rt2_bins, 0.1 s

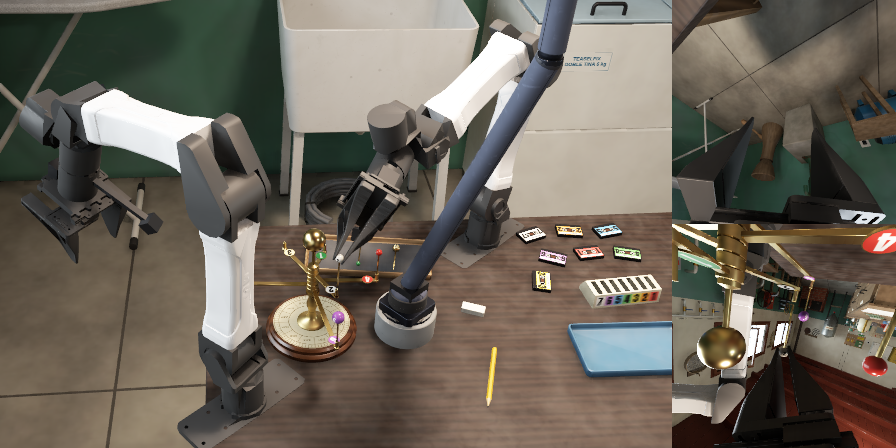R 40 123 200, -37 90 -22, -81 -43 -40, 11. L 348 350 162, 31 3 -95, -17 99 -2, 75. Camera -591 815 946, 55 -59 -59, -71 -70 4

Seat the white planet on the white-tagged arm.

0 128 128 127 127 128 128 225 128 128 128 128 128 128 0
